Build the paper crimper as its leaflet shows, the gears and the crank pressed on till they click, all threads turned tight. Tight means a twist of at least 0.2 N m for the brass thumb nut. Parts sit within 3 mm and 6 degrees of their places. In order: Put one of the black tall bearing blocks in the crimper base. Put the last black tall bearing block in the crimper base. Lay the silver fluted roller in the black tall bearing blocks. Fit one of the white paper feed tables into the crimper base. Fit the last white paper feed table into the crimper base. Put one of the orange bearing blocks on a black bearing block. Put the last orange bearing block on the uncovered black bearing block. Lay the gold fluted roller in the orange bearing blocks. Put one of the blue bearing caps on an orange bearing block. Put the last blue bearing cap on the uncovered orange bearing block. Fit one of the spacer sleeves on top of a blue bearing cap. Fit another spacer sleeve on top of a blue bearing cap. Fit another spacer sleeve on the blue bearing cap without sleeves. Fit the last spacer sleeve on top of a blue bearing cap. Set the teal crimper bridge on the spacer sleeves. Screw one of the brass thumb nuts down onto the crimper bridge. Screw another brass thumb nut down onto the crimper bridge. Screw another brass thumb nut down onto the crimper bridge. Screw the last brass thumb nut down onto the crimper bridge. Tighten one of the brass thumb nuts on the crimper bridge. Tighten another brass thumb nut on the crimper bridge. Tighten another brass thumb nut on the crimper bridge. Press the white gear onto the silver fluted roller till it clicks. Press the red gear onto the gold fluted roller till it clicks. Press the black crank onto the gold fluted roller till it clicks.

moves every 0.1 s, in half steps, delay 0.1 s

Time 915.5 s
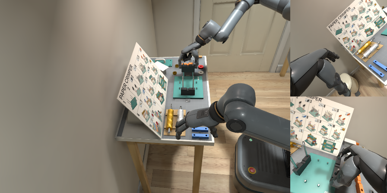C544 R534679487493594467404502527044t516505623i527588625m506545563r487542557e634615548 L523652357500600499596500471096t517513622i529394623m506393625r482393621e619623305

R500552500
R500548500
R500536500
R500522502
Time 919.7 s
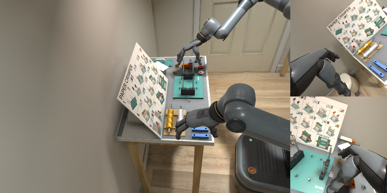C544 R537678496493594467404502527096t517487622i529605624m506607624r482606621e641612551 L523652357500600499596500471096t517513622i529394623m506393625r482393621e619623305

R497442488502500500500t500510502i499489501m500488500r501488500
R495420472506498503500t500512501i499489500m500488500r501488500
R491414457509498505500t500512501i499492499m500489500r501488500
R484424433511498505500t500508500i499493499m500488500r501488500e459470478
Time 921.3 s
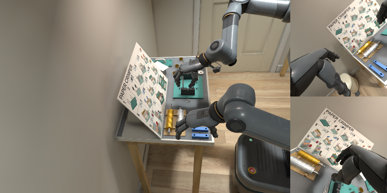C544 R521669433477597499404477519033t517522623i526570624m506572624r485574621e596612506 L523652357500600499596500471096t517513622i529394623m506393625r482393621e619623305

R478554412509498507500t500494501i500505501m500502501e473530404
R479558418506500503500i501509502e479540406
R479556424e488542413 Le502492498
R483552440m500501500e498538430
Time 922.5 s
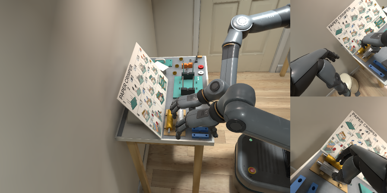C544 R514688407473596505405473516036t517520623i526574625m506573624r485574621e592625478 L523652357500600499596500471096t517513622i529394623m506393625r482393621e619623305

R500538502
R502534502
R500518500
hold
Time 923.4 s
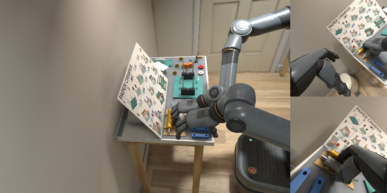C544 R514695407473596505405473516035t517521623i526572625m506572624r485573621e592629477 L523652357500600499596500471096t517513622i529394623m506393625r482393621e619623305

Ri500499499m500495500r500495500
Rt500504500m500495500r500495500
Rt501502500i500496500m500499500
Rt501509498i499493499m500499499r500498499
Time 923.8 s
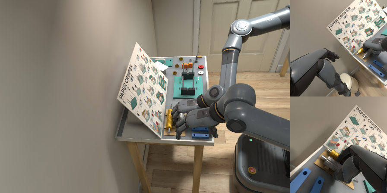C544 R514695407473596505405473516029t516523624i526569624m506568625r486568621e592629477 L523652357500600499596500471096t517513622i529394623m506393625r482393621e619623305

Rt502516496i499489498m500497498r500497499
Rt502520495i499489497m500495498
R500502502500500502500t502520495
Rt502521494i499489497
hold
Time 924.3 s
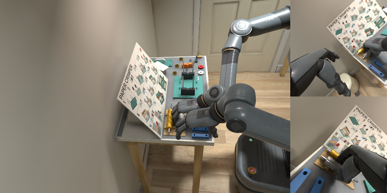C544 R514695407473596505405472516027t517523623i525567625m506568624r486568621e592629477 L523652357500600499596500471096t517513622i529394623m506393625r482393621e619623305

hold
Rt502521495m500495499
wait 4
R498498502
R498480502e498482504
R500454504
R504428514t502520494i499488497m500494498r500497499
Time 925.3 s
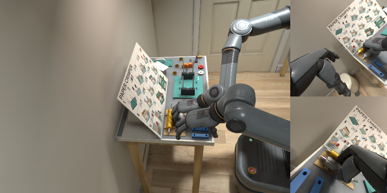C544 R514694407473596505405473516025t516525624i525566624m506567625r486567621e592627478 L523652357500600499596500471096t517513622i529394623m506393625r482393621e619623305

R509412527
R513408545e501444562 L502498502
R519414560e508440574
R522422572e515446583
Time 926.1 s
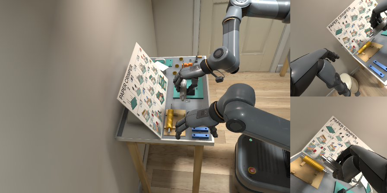C544 R520662429472596504405472516024t517526623i525566625m506567625r486567621e596608505 L523652357500600499596500471096t517513622i529394623m506393625r482393621e619623305

R529460595e550476585
R529474599e556484582
R529492599e561490580
R529520593
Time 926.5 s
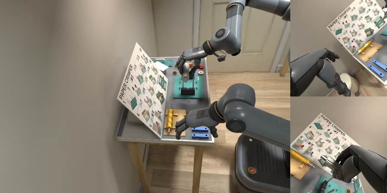C544 R527653452472596504405472516024t517526623i525566625m506567625r486567621e610602528 L523652357500600500596500471096t517513622i529394623m506393625r482393621e619623305

R525546580
R516572555
R510590531e508540515
R503586512
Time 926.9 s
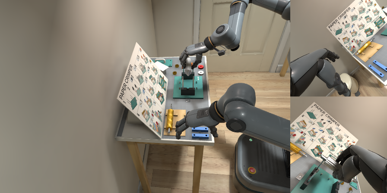C544 R531663466473596505405472516024t517526623i525566625m506567625r486567621e616607536 L523652358500600499596500471096t517513622i529394623m506393625r482393621e619624305

R500572502
R502556498
R502544500
R500524500
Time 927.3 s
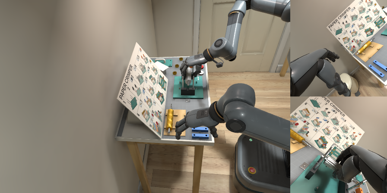C544 R531679467473596505405473516024t517526623i525566625m506567625r486567621e615616536 L523652357500600499596500471096t517513622i529394623m506393625r482393621e619623305

hold
hold
R502496500
R502498502
R498508500502500500500
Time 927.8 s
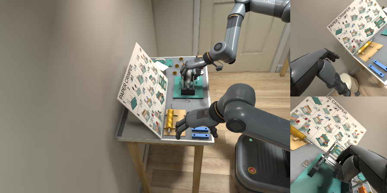C544 R531683467473596505405473516024t517526623i525566625m506567625r486567621e615618536 L523652357500600499596500471096t517513622i529394623m506393625r482393621e619623305

R496516500504500500500
R498518500
R500516500e496502496
hold
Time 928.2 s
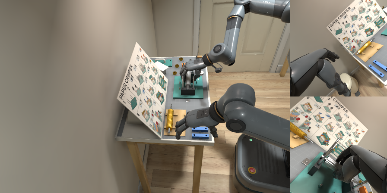C544 R531686468473596507405473515024t517526623i525566625m506567625r486567621e614620535 L523652357500600499596500471096t517513622i529394623m506393625r482393621e619623305

hold
Ri499487496r500499500
hold
R500502500t501515496i499490497m500495498
Rt500505499i500497499m500498499r500499500
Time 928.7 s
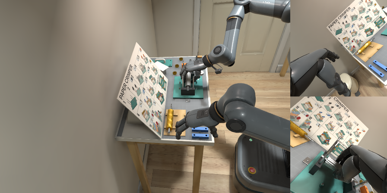C544 R531687468473596507405472515024t516525623i525566625m506567624r486567621e613619535 L523652357500600499596500471096t517513622i529394623m506393625r482393621e619623305

Rt500499500i500501500m500501500r500501500
Rt500499500i500502500m500502500
Rt500499500i500502500m500502500r500502500
Rt500498500i500502500m500503500r500503500
Rt500495500i501506500m500505500r499506500
Rt501493500i501507500m500507500r499507500
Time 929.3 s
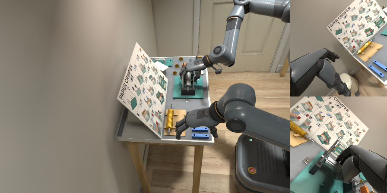C544 R531687468473596507405473515029t516523623i526569625m506569625r485569621e613619535 L523652357500600499596500471096t517513622i529394623m506393625r482393621e619623305

Rt501495500m500505500
hold
hold
hold
R502496500
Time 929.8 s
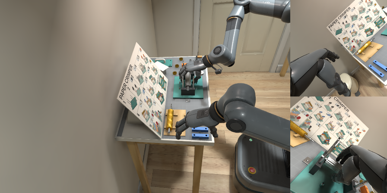C544 R531687468473596507405472515042t517517623i526576625m506576625r485576621e613619535 L523652357500600499596500471096t517513622i529394623m506393625r482393621e619623305

R502480500
R500462500
R500454500
R500458500
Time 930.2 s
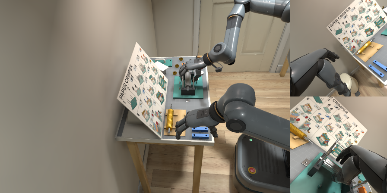C544 R531682467473596506405472515042t517517623i526576625m506576625r485576621e614616535 L523652357500600499596500471096t517513622i529394623m506393625r482393621e619623305

R500472500
hold
hold
hold
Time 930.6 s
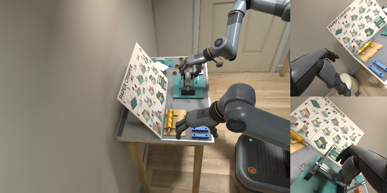C544 R531677467473596506405472515042t517517623i526576625m506576625r485576621e615615536 L523652357500600499596500471096t517513622i529394623m506393625r482393621e619623305

Rt500485500i499490500m500515500r501488500
Rt501480501i498482496m500519502r501483495
Rt501481500i498482495m500519501r501483495
Rt500485499i499482494m500519499r501483493
Rt499490498i499483492m500520497r501485492
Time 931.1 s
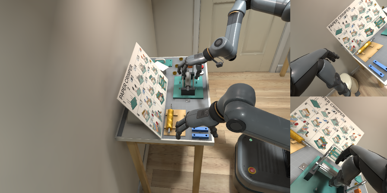C544 R531677467473596507405472515061t518499624i525560622m506593626r486561617e615615536 L523652357500600499596500471096t517513622i529394623m506393625r482393621e619623305

Ri499484491m500517497r501485491
Ri499485490m500511498r501486490
Ri499489491r501487489
Ri499492492r501488488
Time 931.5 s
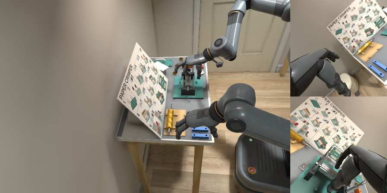C544 R531677467473596507405472515070t517490623i523541612m506614623r488543607e615615536 L523652357500600499596500471096t517513622i529394623m506393625r482393621e619623305

Ri500496494r501489487
Ri500498494r501491488
Ri500498495r500495490
R496498502500502498500i500498494r500498492
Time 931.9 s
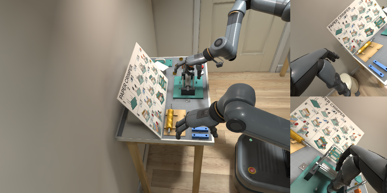C544 R531677467473596506405472515068t517490622i523533603m506615623r489528592e615615536 L523652357500600499596500471096t517513622i529394623m506393625r482393621e619623305

R478492517500510496500i500499494r500500494e493488493
R457486531497518492500i500499495r500501494e486484483
R437484545497524488500i500500495r500501495e482486480
R426486559497528488500i500500494r500501495e477490474
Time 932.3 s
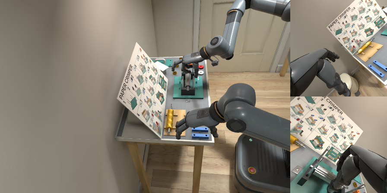C544 R527676471477597507406476522067t517490622i523531595m506615623r488527583e613613534 L523652357500600499596500471096t517513622i529394623m506393625r482393621e619624305

R423496567495530489500r500502495e475500473
R425504571493532489500i500500494r500502495e475508473
R432514574492532487500i500500494r500502495e475514471
R438520577493530489500r500502495e472516467
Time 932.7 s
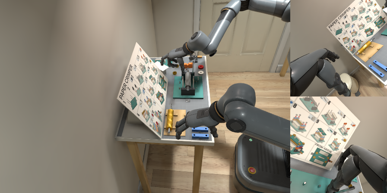C544 R509675487489599506412488546067t517490622i523531588m506615623r488529575e607613527 L523652357500600499596500471096t517513622i529394623m506393625r482393621e619623305

R440524579493530491500i500501495r500502495e474518465
R446522576493530491500i500501495r500503495
R457518563493524493500i500502495
R469512546496516496500i500502495
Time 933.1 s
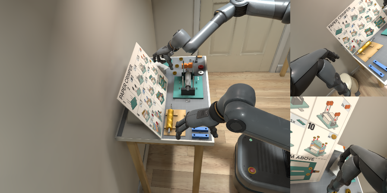C544 R497680503499600501424498565067t517490622i523532581m506615623r488532569e601618518 L523652357500600499596500471096t517513622i529394623m506393625r482393621e619624305

R485506526498508498500i500502495
Ri500502495
Ri500502496
hold
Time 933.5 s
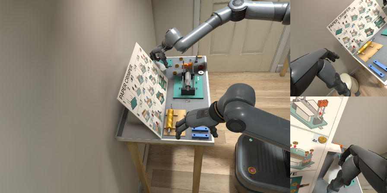C544 R494681507501600499427501569069t517490622i524534574m506615623r488533568e600619516 L523652357500600499596500471096t517513622i529394623m506393625r482393621e619624305

R500504500t500501500
R500516500
R500528498
R500532500500502500500
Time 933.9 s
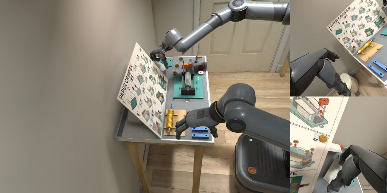C544 R494683507501600500427501569068t517491623i524535573m506615623r488533568e600621516 L523652357500600499596500471096t517513622i529394623m506393625r482393621e619624305

R500528500t500501501
R502516500
Rt500500501
R500500500t500499500
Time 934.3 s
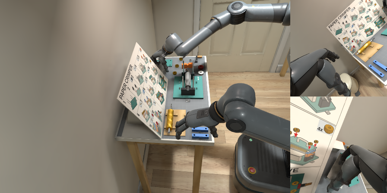C544 R495688507501600500428501569068t517491623i524535573m506615623r488533568e599623516 L523652357500600499596500471096t517513622i529394623m506393625r482393621e619624305

hold
Rt499499500m500494502
Rt497501500
Rt497515503m500494502
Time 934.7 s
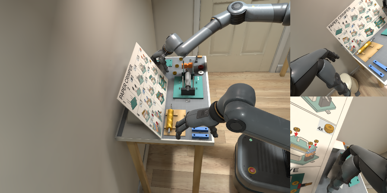C544 R494688507501600500428501569068t517490623i524535573m506615623r488533568e599623515 L523652357500600499596500471096t517513622i529394623m506393625r482393621e619624305

Rm500494501
Rt499515502m500494501
Rt498515502
Rt498516501
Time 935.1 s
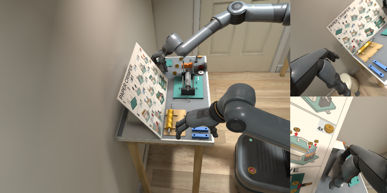C544 R494688507501600500428501569057t514499625i524535573m506611625r488533568e599623515 L523652357500600499596500471096t517513622i529394623m506393625r482393621e619624305

Rt497516501
Rm500491502
Rt500512501m500489503
Rt504510501m500487503
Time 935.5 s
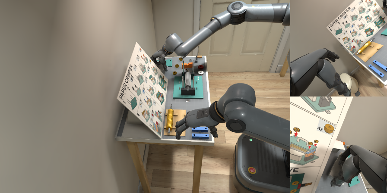C544 R494688507501600500428501569054t511504625i524535573m506614623r488533568e599623515 L523652357500600499596500471096t517513622i529394623m506393625r482393621e619624305

hold
hold
R502472500500494500500
R504444502500488500500
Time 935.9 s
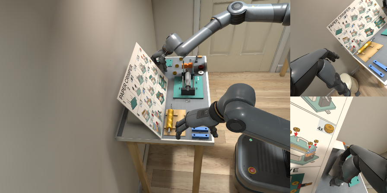C544 R495688507501600500428501569054t514504625i524535573m506613624r488533568e600622516 L523652357500600499596500471096t517513622i529394623m506393625r482393621e619624305

R512416501500470500500e523452540
R522404496500452500500e536444554
R529396489500444502500e547440557
R538402480500442500500
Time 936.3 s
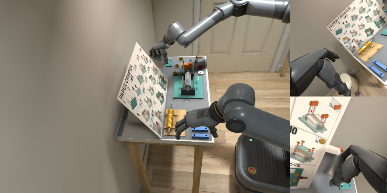C544 R497670506500600500412500548054t515504625i524535573m506613624r488533568e607611527 L523652357500600499596500471096t517513622i529394623m506393625r482393621e619624305

R545404471500442500500
R550410464500442500500
R556416458500442498500
R561420453500442498500
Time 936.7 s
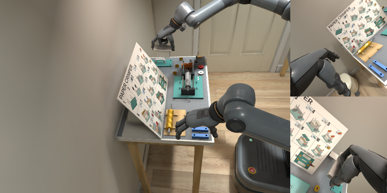C544 R506652501499600501401499512054t515504625i524535573m506613624r488533568e615605534 L523652357500600499596500471096t517513622i529394623m506393625r482393621e619624305

R567428448500442500500e537472522
R570438444500442500500e534476518
R575452437498442498500e528484515
R579468435498442498500e524492513
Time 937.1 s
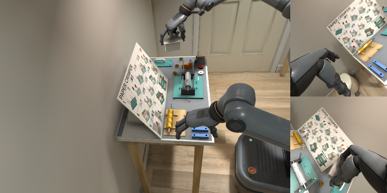C544 R521635488498600501407499464054t515504625i524535573m506613624r488533568e625598540 L523652357500600499596500471096t517513622i529394623m506393625r482393621e619623305

R581492433500442498500
R579520435500442498500
R566552446500442498500
R552580458498440498500
